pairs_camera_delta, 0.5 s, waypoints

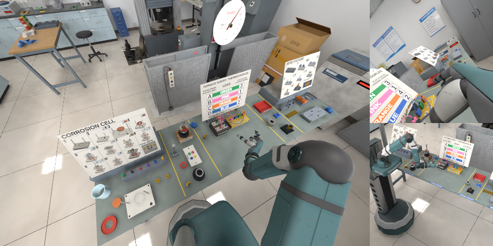R 383 66 747, -24 -66 71, 97 -22 11, 71, tips 16 -12 123, 16 104 124, 7 44 74. Base. Head 65 55. Camera 848, 0 -57 -82

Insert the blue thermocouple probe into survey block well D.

done
